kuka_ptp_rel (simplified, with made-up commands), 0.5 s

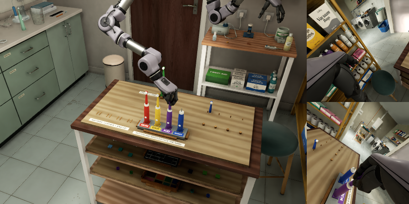R joints -24 44 102 42 -32 -3, 388 -470 199, 10 -1 -100, 98 19 9, 0, tips 16 39 124, 21 53 124, 5 55 125, -12 43 56, -28 40 51. L joints 24 2 120 2 -107 1, 521 277 461, 0 0 -100, -100 0 0, 96, tips 15 12 123, 26 -105 124, 5 -106 125, -16 -106 122, -40 -102 103. Torso joints 782. Base. Camera 1024 -1324 953, -54 61 -58, 75 66 0

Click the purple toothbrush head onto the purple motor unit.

R: PTP_REL {A1 -0.32, A2 1.11, A3 1.12, A4 -0.75, A5 0.70, A6 1.34}
R: GRIP(0.0)
R: SET_thumb({thumb_x 0.1, thumb_y 0.6, thumb_z -1.3})
R: SET_index({index_x 0.0, index_y -1.0, index_z -0.5})
R: SET_middle({middle_x 0.0, middle_y 1.7, middle_z 1.7})
L: PTP_REL {A1 0.18, A2 -0.23, A3 -0.11, A4 -0.18, A5 -0.02, A6 -0.07}
